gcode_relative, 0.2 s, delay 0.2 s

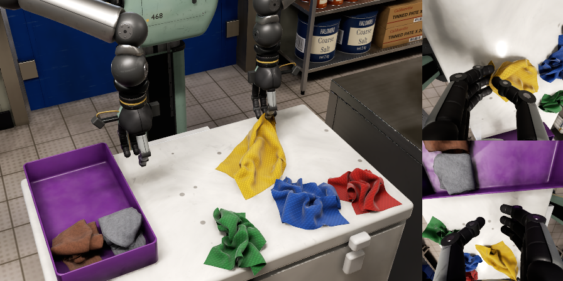R 534 -262 1001, -1 0 -100, -100 0 1, 27, tips 0 -23 145, 23 22 146, 0 21 146, -23 22 147. L 450 141 948, 16 -3 -99, 97 -20 17, 0, tips 0 7 142, 23 -6 145, 0 -10 146, -23 -6 144. Base. Camera 1491 -527 1780, -72 34 -60, 43 90 0

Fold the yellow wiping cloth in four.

T1 G91 G1 X0.0 Y0.5 Z0.1 A0.0 B0.0 C0.0 S27.4
T2 G91 G1 X-1.0 Y0.9 Z-0.4
